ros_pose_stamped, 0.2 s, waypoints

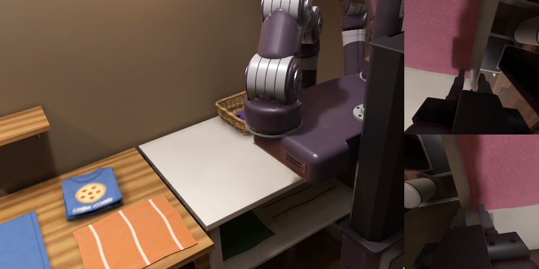R 227 -278 26, 1 0 -100, 100 1 1, 34. L 219 -54 27, 0 0 -100, -100 -2 0, 33. Base. Camera -541 664 806, 77 -37 -52, -49 -87 -10
right_pose: {position: {x: 0.2270, y: -0.2780, z: 0.0261}, orientation: {x: 0.705, y: 0.710, z: 0.001, w: 0.004}}
right_gripper: {position: 0.0340}
left_pose: {position: {x: 0.2189, y: -0.0535, z: 0.0266}, orientation: {x: -0.713, y: 0.701, z: 0.000, w: 0.001}}
left_gripper: {position: 0.0331}
base: {forward: 0.0000, left: 0.0000, turn_left: 0.000}

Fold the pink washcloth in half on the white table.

right_pose: {position: {x: 0.2295, y: -0.2776, z: 0.0121}, orientation: {x: 0.705, y: 0.710, z: 0.001, w: 0.005}}
left_pose: {position: {x: 0.2214, y: -0.0531, z: 0.0129}, orientation: {x: -0.713, y: 0.702, z: -0.001, w: 0.002}}
